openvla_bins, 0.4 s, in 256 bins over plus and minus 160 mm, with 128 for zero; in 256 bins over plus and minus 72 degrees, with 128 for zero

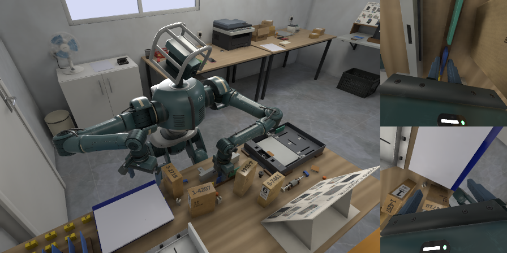R -183 212 857, 2 79 61, -95 -19 27, 110. L 158 253 1054, 2 79 61, 50 52 -69, 19. Base. Camera 1673, -2 -79 -61

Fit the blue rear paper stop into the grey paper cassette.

128 128 128 128 128 128 255 128 128 128 128 128 128 0 128 128 128
